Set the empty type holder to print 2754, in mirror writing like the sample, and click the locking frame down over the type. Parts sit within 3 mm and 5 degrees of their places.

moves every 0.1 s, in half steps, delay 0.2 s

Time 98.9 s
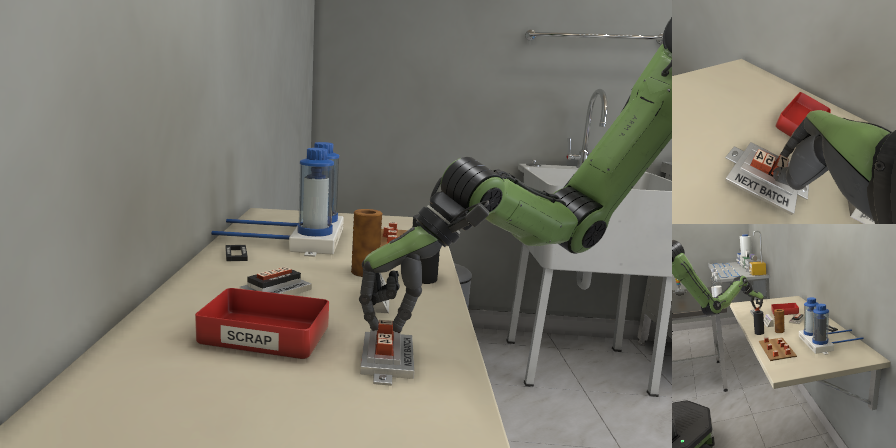C514 R522581433497598481400499510005t515534624i515563625m507545562r490543556e604554486

R500506500
R500506500500500500500
R502508498
R501506496
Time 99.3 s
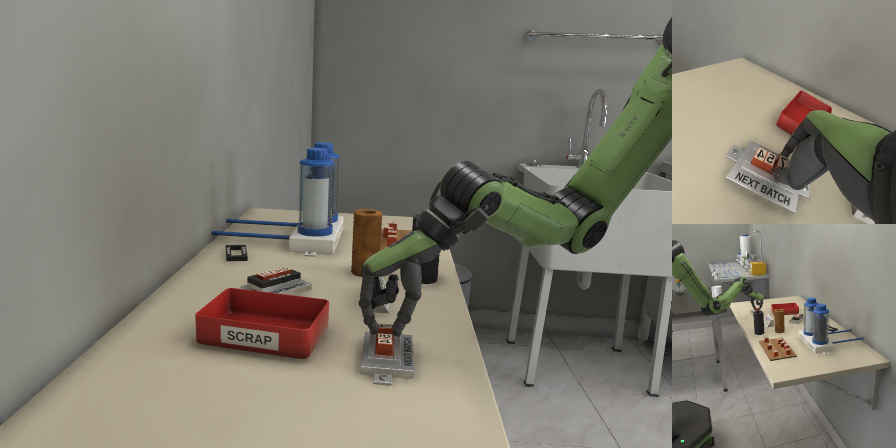C514 R522582433497598481400499510005t515534624i515563625m507545562r490543556e604554486

R499504496500500500500
R499502496
R499502496500500500500
R500500498
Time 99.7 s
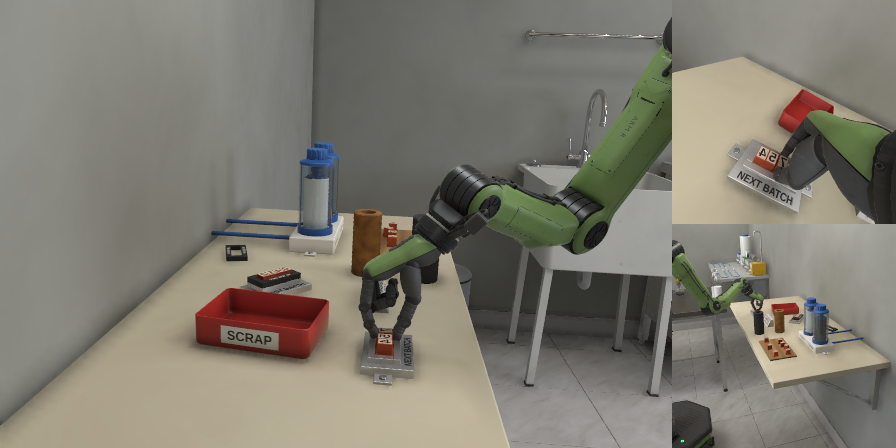C514 R522584433498598481400499509005t515534624i515563625m507545562r490543556e605555485

hold
hold
Rt501512497i502487496
Rt501504499i501495499
Rt500499500i500501500
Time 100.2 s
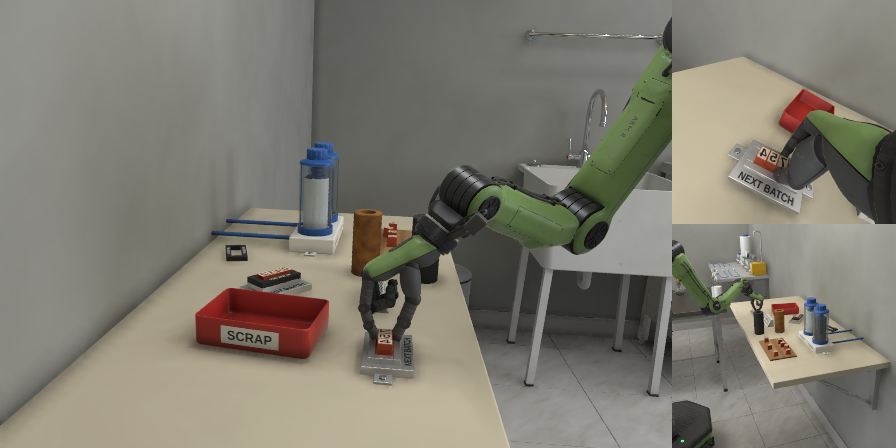C514 R522584433498598480400500509005t515534624i515563625m507545562r490543556e605554485

Rt500498500i500502500
Rt500497500i500503500
Rt500497500i500504500
Rt500494500i500505500m500499505r500499504
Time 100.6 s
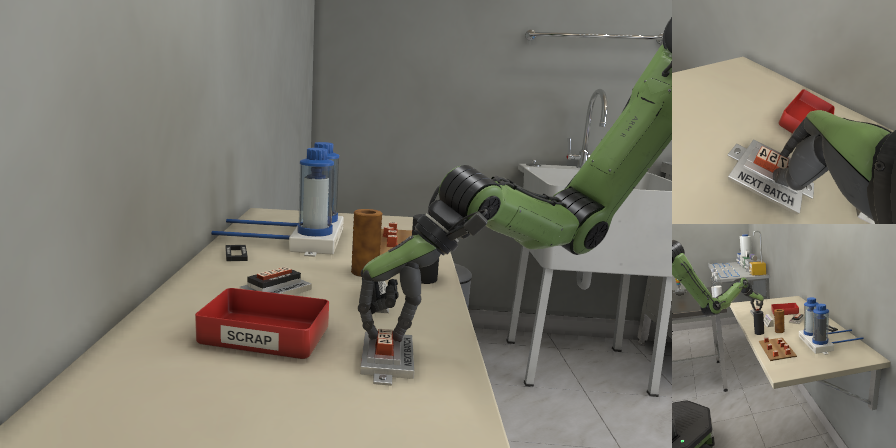C514 R522584433498598480400500509008t515531624i515565625m507545562r490543556e605554485

Rt500494500i500503500m500499506r500498506
Rm499500506r500498507
Rm499500506r500499505
Rm500500506r500500504
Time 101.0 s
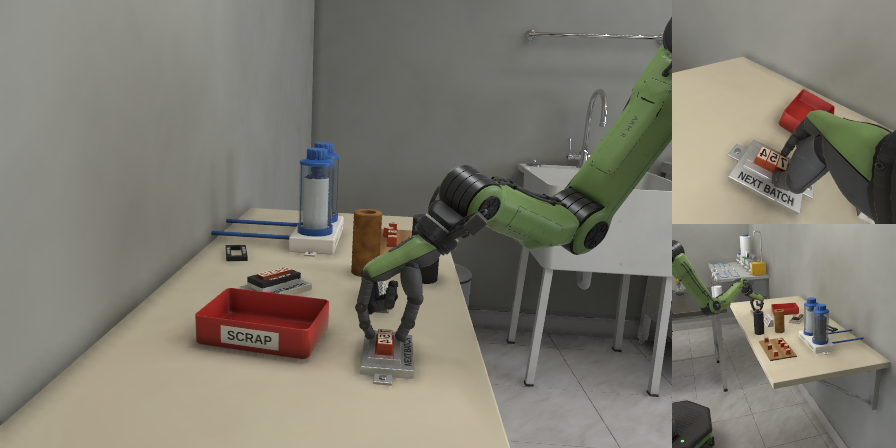C514 R522584433498598480400499509016t515526624i515570625m507544566r490541559e605554485

R500498500m500499504
Rm500500502
Rm500500501
hold
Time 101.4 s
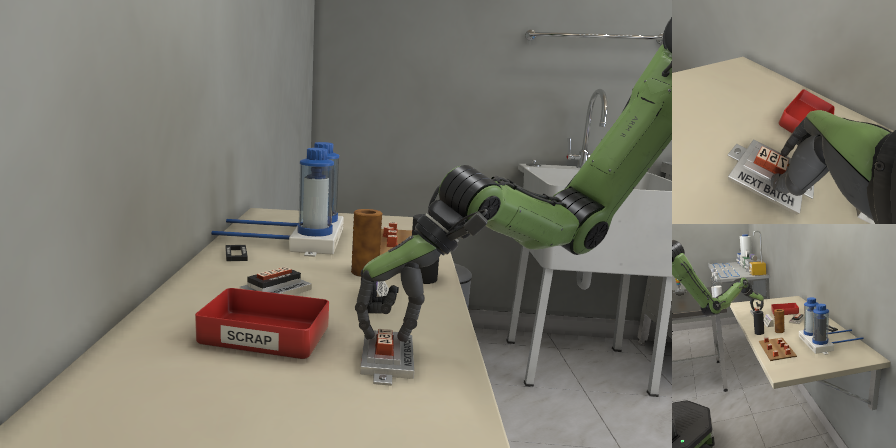C514 R522583433498598480400499509017t515524624i515570625m506543573r490541565e605554485

hold
R502494500
R502484500e500486498
R500472500e500470498
R500468498e500464498
R500480500e500476498
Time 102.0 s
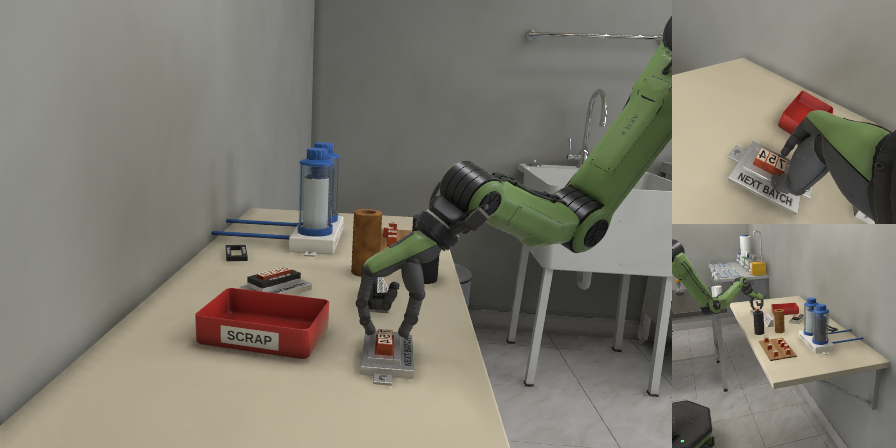C514 R522581433498598481400499509018t515524624i515570625m507544574r490541566e604554485

hold
R500500500
hold
hold
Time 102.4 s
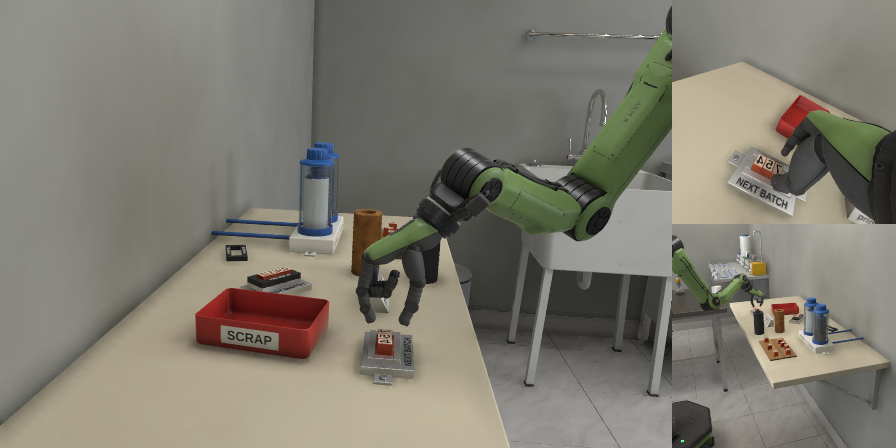C514 R522578433498598481400500509018t515524624i515570625m507544574r490541566e604549485

R506474497503494504500
R509448494504488511500
R513422493505482517500
R517410493508478521500
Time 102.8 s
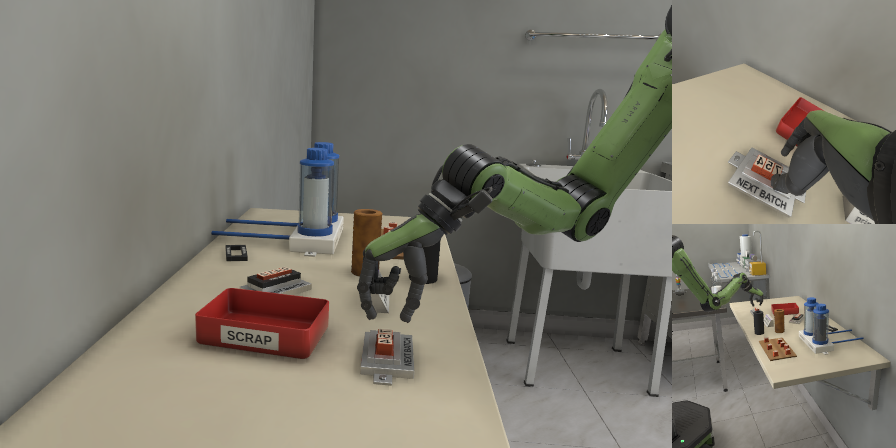C514 R523574432496598481400498506018t515524624i515570625m507544574r490541566e604549485

R521402492508476523500
R521406492508478523500
R517426493506484519500
R511450494505488513500
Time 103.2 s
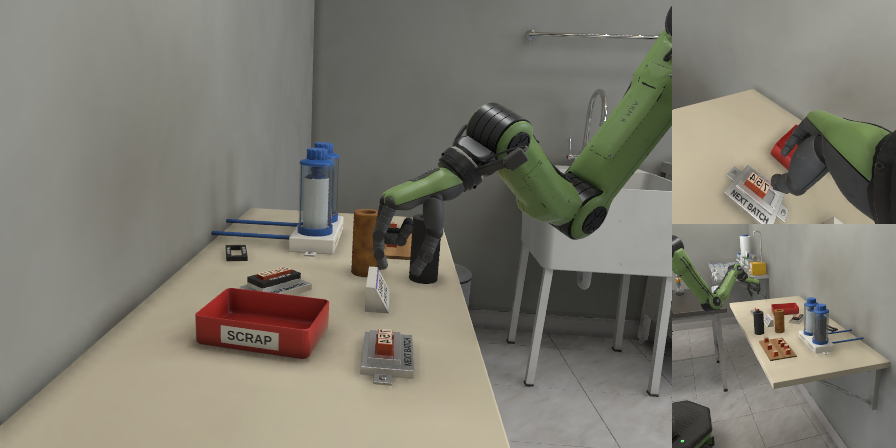C514 R526556431484598485402482491018t515524624i515570625m507544574r490541566e604548487

R506476497
hold
hold
hold
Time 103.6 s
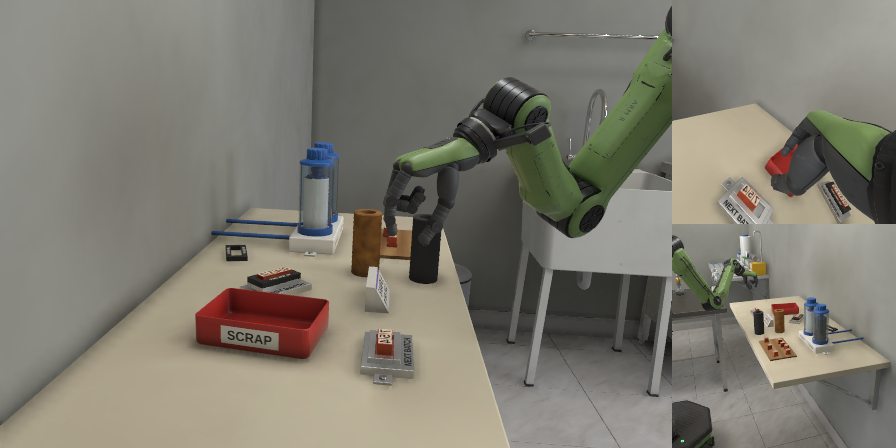C514 R527547430477596486405475483018t515524624i515570625m507544574r490541566e603548487

hold
hold
R500500498
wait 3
B501500498
B503500491
B506500482
B510500471
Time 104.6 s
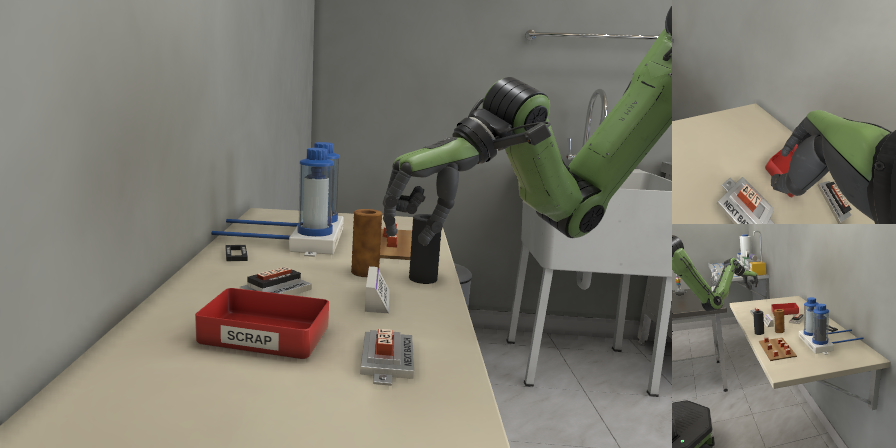C514 R527547430477596486405475483018t515524624i515570625m507544574r490541566e603548487

R498500502 B514500462
B517499452
B520499444
B522499438
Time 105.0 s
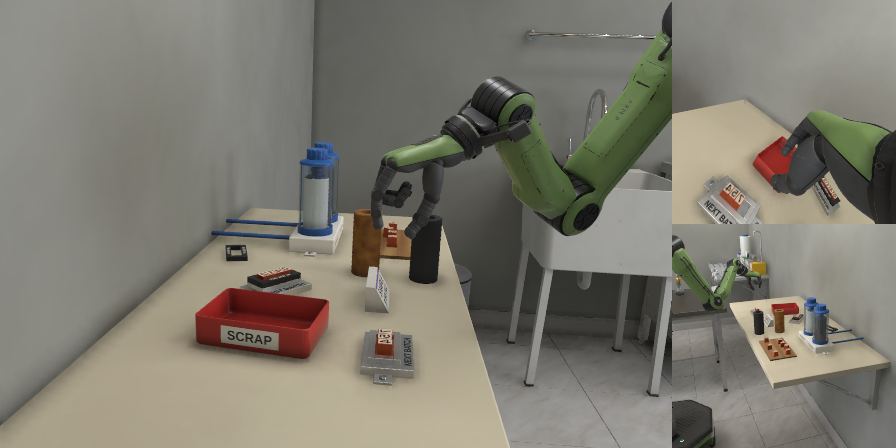C514 R522547440476596488404475490018t515524624i515570625m507544574r490541566e602548491

B524499433
B526498426
R500500502 B528498421
B530498418
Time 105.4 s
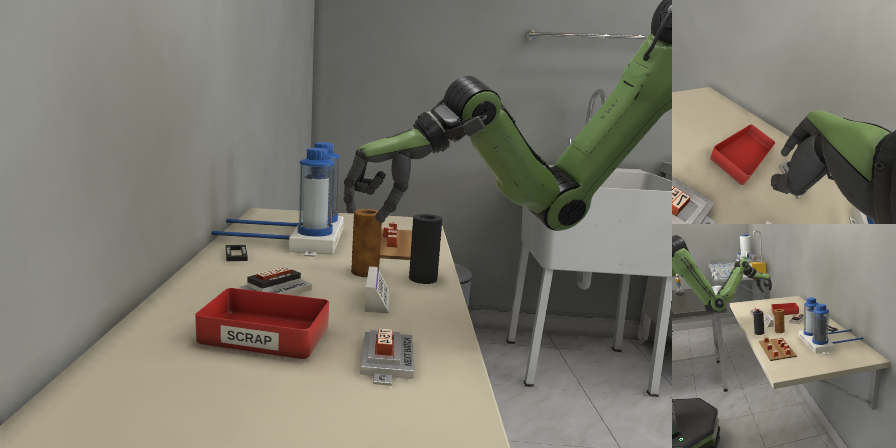C514 R514547464475596492403475507018t515524624i515570625m507544574r490541566e601548500

B530498416
B530497414
B530497415
B530497418
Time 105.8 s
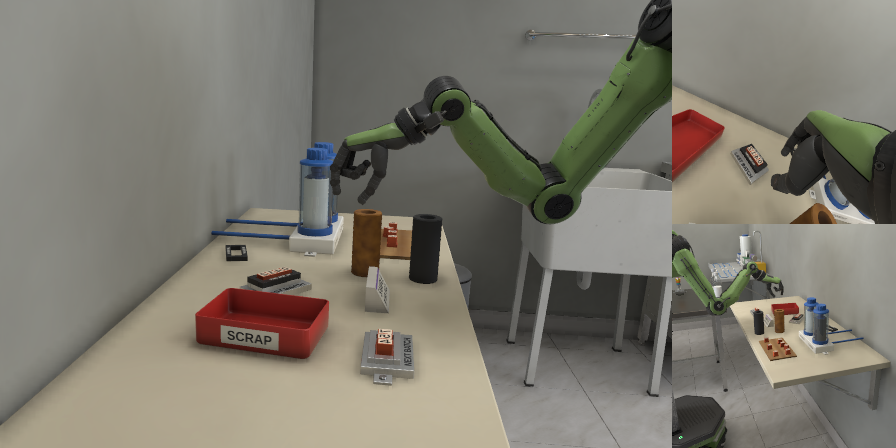C514 R509547497473596499408475530018t515524624i515570625m507544574r490541566e602548513

B529498422
B527498425
B525498429
B523498433
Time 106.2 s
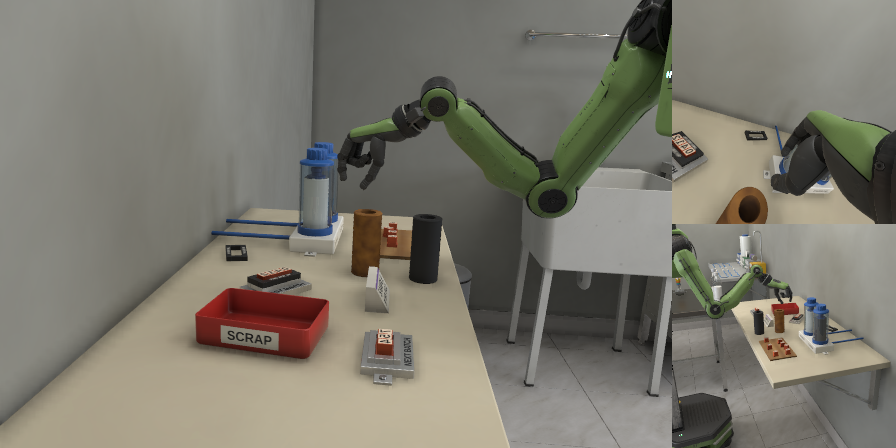C514 R513547533474596505418475551018t515524624i515570625m507544574r490541566e607548525

B521498441
B518498450
B515499458
R500498498 B512499468
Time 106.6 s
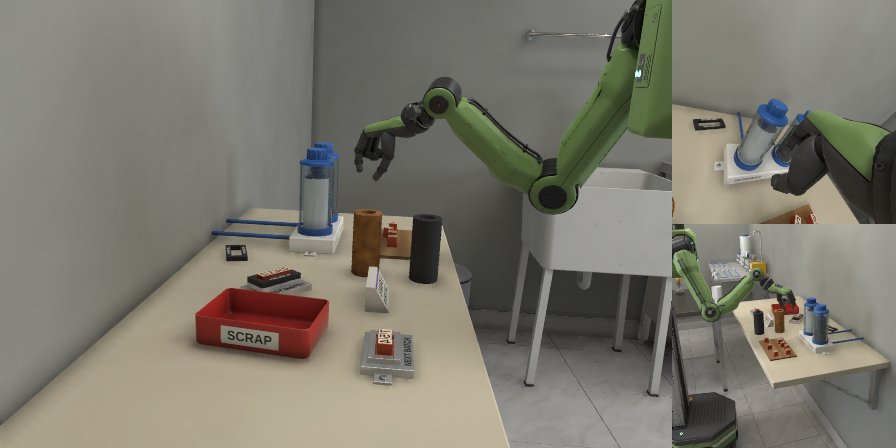C514 R522547559475596510429475566018t515524624i515570625m507544574r490541566e612548533

R500498498 B508499476
B505499485
R500500498
hold
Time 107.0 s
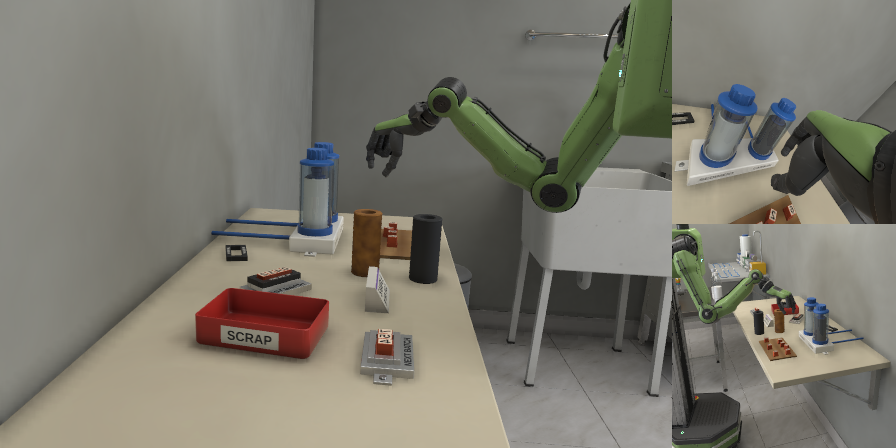C514 R527547572476596512436475573018t515524624i515570625m507544574r490541566e615548537

hold
hold
hold
R503522507499500492500 B500500500
